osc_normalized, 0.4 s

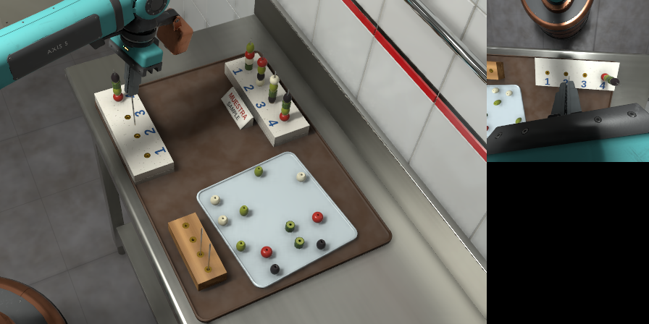R 598 -11 176, -21 -1 -98, 0 100 -1, 1. Camera 109 -810 1132, 44 42 -79, 74 -67 5

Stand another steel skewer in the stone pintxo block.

[0.042, 0.162, -0.051, 0.000, 0.000, 0.000, 1.00]
